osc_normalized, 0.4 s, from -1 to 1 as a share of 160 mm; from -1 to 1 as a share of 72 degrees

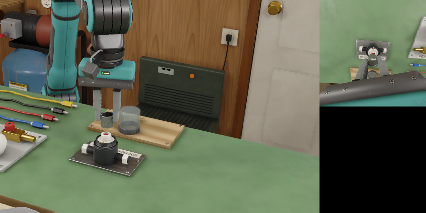R 896 -92 117, -1 0 -100, -47 -88 0, 27. Camera 1758 -391 566, -81 40 -42, 42 91 6

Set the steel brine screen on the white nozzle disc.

[-0.002, 0.003, -0.041, 0.000, 0.000, 0.000, 0.59]
